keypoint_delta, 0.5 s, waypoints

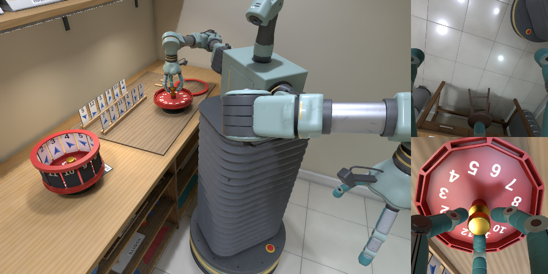R -149 633 1239, 0 100 0, 29 0 -96, 35, tips 0 -25 146, 22 13 146, -22 13 147. L 329 420 295, 0 100 0, -43 0 90, 142, tips 0 82 147, 71 -41 147, -71 -41 147. Base. Camera 759, 2 61 79, 100 -3 0

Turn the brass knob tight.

R499500501457499442544499555t500500500i500500500m500500500 L500500500 B500500500
